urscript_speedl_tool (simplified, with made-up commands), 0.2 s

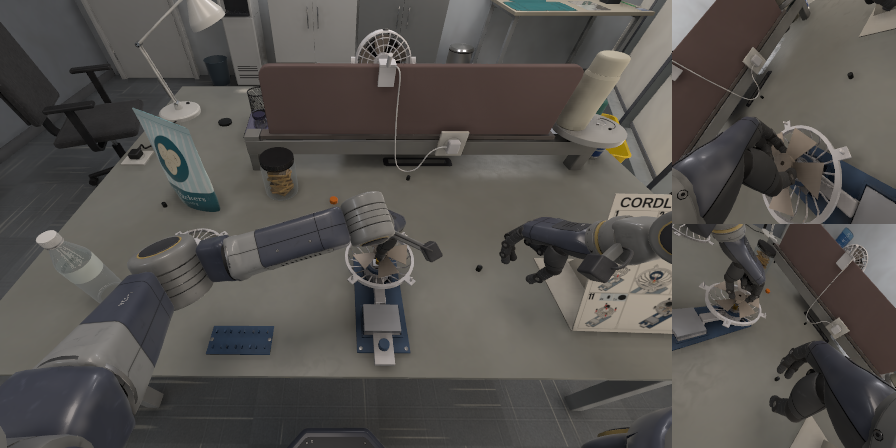R 341 451 299, 0 100 0, -42 0 91, 34, tips 15 22 125, 24 71 125, 6 71 125, -10 40 66, -21 39 60. L 108 517 387, -4 100 4, -51 1 -86, 12, tips 15 -28 124, 15 -66 125, 7 -44 66, -10 -42 59, -21 -41 54. Base. Head 0 48. Camera 623, 0 74 67, 100 0 0

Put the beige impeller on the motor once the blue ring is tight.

right: speedl(in_tool([0.000, 0.000, 0.000, 0.00, 0.00, 0.00]), a=5)
right: rq_move(166)
right: set_thumb([0.000, 0.000, 0.000])
right: set_index([0.000, 0.000, 0.000])
right: set_middle([0.000, 0.000, 0.000])
right: set_ring([0.000, 0.000, 0.000])
right: set_little([0.000, 0.000, 0.000])
left: speedl(in_tool([-0.001, -0.001, 0.018, 0.00, 0.00, 0.00]), a=5)
left: rq_move(255)
left: set_thumb([-0.004, -0.014, -0.001])
left: set_index([0.000, 0.012, -0.002])
left: set_middle([0.000, 0.000, 0.000])
left: set_ring([0.000, 0.000, 0.000])
left: set_little([0.000, 0.000, 0.000])
set_base([0.000, 0.000, 0.00])
set_head([0.00, 0.00])
